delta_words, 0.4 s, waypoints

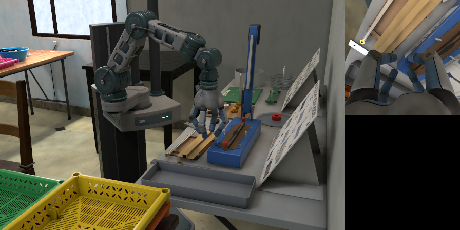R 118 503 1248, -1 100 0, 89 0 -45, 45, tips 0 -32 157, 32 0 157, 0 32 157, -31 0 157. Base. Camera 613, -1 33 94, 100 2 0

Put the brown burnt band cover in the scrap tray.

R right 80 up 5 away 49 cw 34 open 1i501500500m500501500r499500500 B500500500
